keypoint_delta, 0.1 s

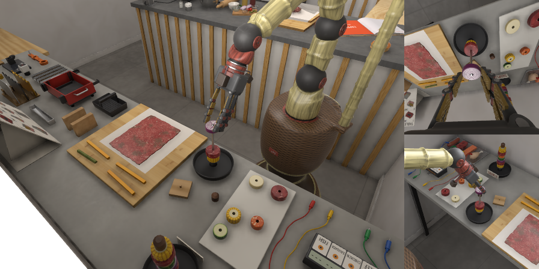R 18 532 635, -37 88 -29, 63 1 -78, 49. Base. Camera 759, -3 68 73, 100 4 0

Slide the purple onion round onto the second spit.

R500527500504501496498501503 B500500500
